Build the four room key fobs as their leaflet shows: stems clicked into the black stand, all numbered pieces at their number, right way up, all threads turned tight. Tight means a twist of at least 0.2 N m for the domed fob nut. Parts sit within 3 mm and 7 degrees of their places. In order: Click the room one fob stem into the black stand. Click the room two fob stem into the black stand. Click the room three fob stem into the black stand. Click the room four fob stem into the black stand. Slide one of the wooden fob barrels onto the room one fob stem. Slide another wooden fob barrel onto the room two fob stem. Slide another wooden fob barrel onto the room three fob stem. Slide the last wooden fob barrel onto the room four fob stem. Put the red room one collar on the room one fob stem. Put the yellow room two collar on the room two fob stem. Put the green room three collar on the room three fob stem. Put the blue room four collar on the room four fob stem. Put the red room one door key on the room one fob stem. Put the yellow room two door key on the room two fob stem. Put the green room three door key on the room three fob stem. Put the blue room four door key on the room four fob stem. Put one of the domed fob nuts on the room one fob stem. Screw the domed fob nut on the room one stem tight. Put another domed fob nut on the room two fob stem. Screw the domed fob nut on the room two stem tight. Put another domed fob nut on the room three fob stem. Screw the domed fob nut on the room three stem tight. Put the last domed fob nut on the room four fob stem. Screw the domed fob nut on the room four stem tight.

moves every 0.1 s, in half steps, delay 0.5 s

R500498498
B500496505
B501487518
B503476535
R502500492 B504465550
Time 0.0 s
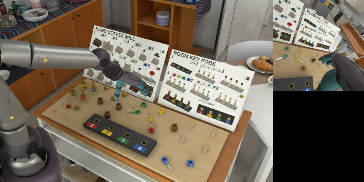C539 R490676461500600500588500547096t515488623i521606624m504606625r487607622l472604602e399592398

B505458560
B506455564
B506457562
B505463555
B504471543
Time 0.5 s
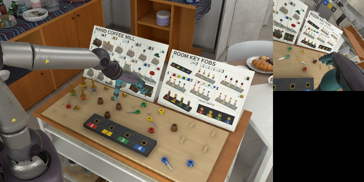C539 R489676463500600500583500555096t515488623i521606624m504606625r487607622l472604602e404592391

B502482527
hold
hold
B500500500
hold
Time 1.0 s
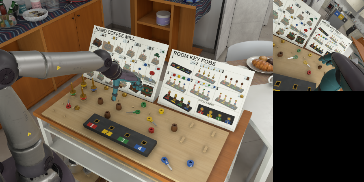C539 R485676465500600500570500572096t515488623i521606624m504606625r487607622l472604602e418592378

Ri501500500r500487501l500497502
Ri502500500m501500500r500460494l502476507
Rm502500500r502439468l506444494
Ri502500500m502500500r503448451l507438465
Rr502474452l505461454
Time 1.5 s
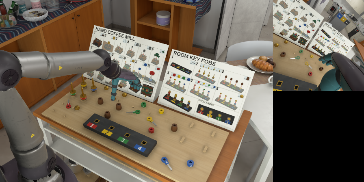C539 R484676466500600500568500573096t515488623i521606624m504606625r487607622l472604602e419592377

Rr501495473l502489463
Rl500500487
Rt500502501i500497501m500498500l500501495
R490504510t500512501i500485501m500488500r500500499l500501498
R475510525500498500500
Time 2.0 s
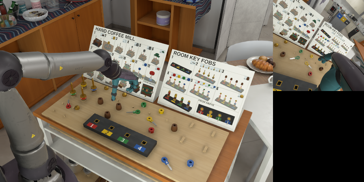C539 R485676466500600500568500573096t515488623i524605624m506606625r490540577l479538576e419592377

R452522550500494500500t500514501i500489500m500488500
R431532571500492500500t500512500i500490500m500488500
R418538586500492500500t500513500i500489500m500488500
R412540592500492500500t500512500i500489500m500488500
R410540594500492500500t500503500i500500499m500499500
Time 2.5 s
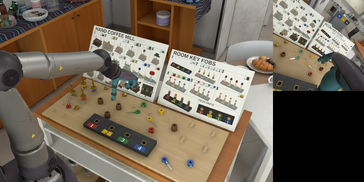C539 R483676467500600500568500573082t515497624i524592626m506597625r490540566l478539560e419592378

R410540592502492500500i500498500m500499500
R410538592502492500500t500501500i500498500m500498500
R410540590502492500500t500509499i499492500m500493499r500500498l501500498
R412540592500490500500t500501500i500499500m500499500r500500499l501500500
R412540592500490500500t500504500i500499500m500498500r500500501
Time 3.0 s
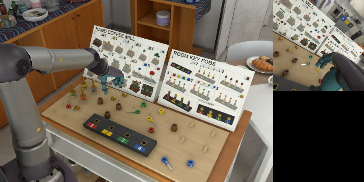C539 R466684485500600499564501577052t515514625i524579626m506581625r490540566l478539560e421593389

R412540592500490500500t500498500i500502500r500500501
R410540590502492500500i500501500
R410538590502492500500
R412538590502492500500
R422534581502492500500
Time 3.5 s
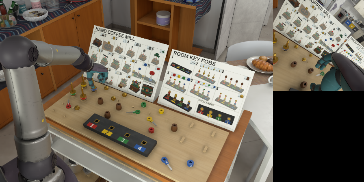C539 R447693506500600499559501581047t515516624i524577625m506579625r490540565l479539560e419597407

R437528563
R458516540502496500500
hold
R494502504
hold
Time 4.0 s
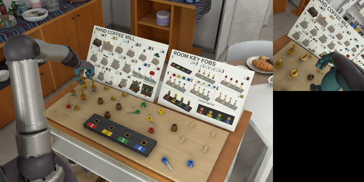C539 R428702526500600499553500584047t515515624i523578625m506578625r490540566l479539560e412605425

hold
hold
hold
hold
R500496496
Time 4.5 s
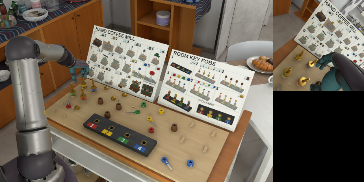C539 R423704532500600500552500585047t515515624i523578625m506578625r490540566l479539560e410608429

R500494494
hold
R500496496
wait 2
R500500498
R500510498e496514502
R500526498e496530502
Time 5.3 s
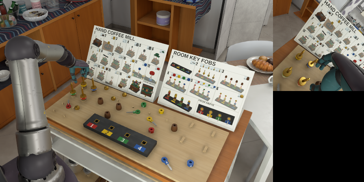C539 R423704531500600500552500585047t515515624i523578625m506578625r490540566l479539560e410608429

R500546496e496546502
R500558496e498554504
R500558496e498556504
R500556498e498556504
R500552498e498554502
R500550498e500554502
R500542498e502550498
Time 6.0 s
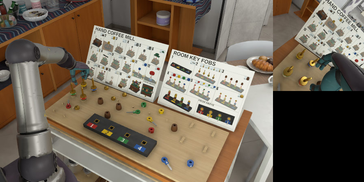C539 R423710531500600500552500585047t515515624i523578625m506578625r490540566l479539560e409615429

R500528496e502542496
Re502524496
hold
hold
hold
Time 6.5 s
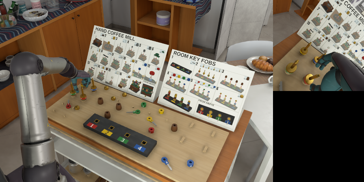C539 R423722531500600500552500585047t515515624i523578625m506578625r490540566l479539560e409626430

R504512498
R506522498
R506530496
R504532496
R502530496
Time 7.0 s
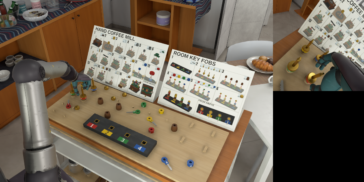C539 R423725531500600500552500585047t515515624i523578625m506578625r490540566l479539560e410629429

R502528498
R500522498
R500514498
hold
R500502496
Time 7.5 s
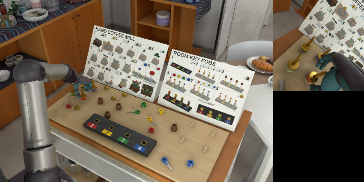C539 R424730531500600500552500585047t515515624i523578625m506578625r490540566l479539560e409631431

hold
hold
R500498498
hold
Rt500505500i500495500m500495500
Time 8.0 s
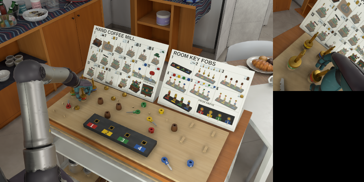C539 R424734531500600500552500585047t515515624i523578625m506578625r490540566l479539560e408632433

hold
Ri500495500m500495500
Rt500504500i500495500m500495500
Rt500504500i500495500m500495500
Ri500495500m500495500
Rt500499500i500495500m500495500
Rt500498500i500495500m500495500
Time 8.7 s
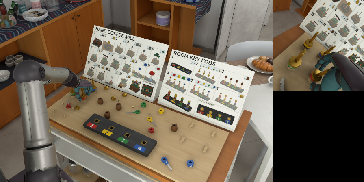C539 R424734531500600500552500585038t515520624i523573625m506573625r490540566l479539560e408632433

Ri500499500m500495500
Rm500495500
Rt500503500i500498500m500499500
Rt500508499i500495499m500498499r500500499l500500499
Rt501511499i500494499m500497498r500500497l500500497
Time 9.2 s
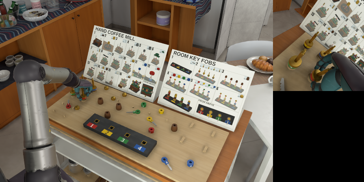C539 R424734531500600500552500585031t515520624i524566626m506566625r490540566l479539560e408632433

Rt501511498i499494498m500495497l501500497
R500490498t501512498i499493498m500494498r500500497
R500476498t501513498m500494498r500500497l501501497
R505456488t501513497i499493498
R513438473t501515497i499492498r500500497
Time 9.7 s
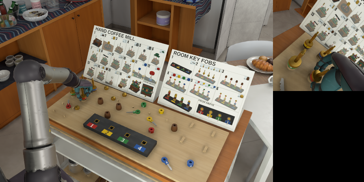C539 R424734531500600500552500585028t515521624i524565626m506564625r490540565l479539559e408632433

R528434445t501516496i498491497m500493497r500500497l500500498
R544446414t501518495i498490497m500492496l500500498
R555462390r500501497l500500498
R561476379l500501498
R564486377t502518496
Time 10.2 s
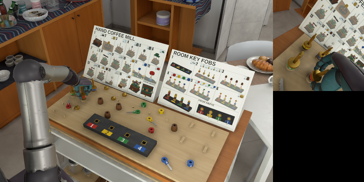C539 R425729530501600500552500585027t515522625i524565626m506563625r490540561l479540555e409629429

R566494377
R561504379m500493497r499501499l500501499
R559510381
R548518402
R531526435r500502499
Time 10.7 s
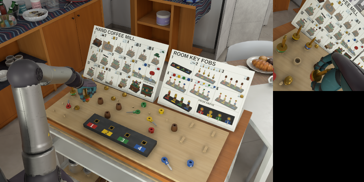C539 R436721508501600500552499585026t515522624i524565625m506563625r490541557l479541552e415619410

R515524467
R505516486
hold
hold
hold
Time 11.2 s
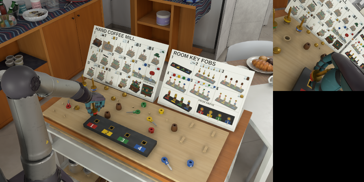C539 R448724486500600500552499585027t515522624i524565625m507563625r490542556l478542551e418614396

R502504498500500502500
R502508496500500504500
R502512496500500504500
R502512496500502504500
R500512498
R502508498500500502500
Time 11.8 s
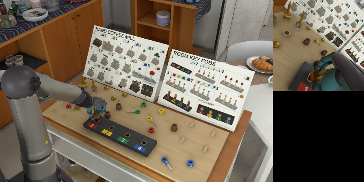C539 R448726484500600500552500585027t515522624i524565625m507563625r490543555l478542551e418615397

R500504496
hold
hold
R500498498
hold
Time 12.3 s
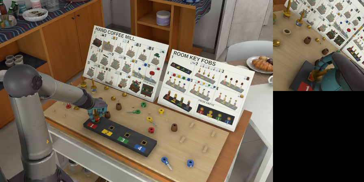C539 R448729484498600500553501585027t515522624i524565625m507563625r490543555l478542551e419615399

hold
hold
R500504498t502521494i498488496m499492497
R500510498t503524493i498487496m499490497
R500514498t503525493
R500514498i498486495m500490496
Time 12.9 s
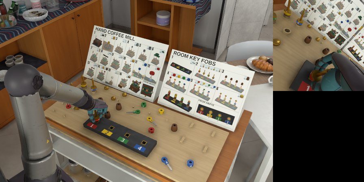C539 R449730484498600499552502585027t515522624i524565625m507563625r490543555l478542551e419615400

R500516496
R500520496
R500522496
Rt502526492i499488496
hold
R500516496
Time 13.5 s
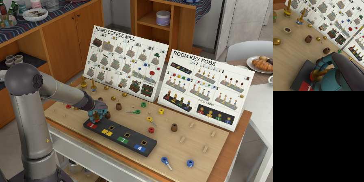C539 R449731484498600500552501585026t516522624i523564625m506562625r490543555l478542551e418616402

R500508496
R500498496
R500492496
R500488496
hold
Rt502525493m499490495
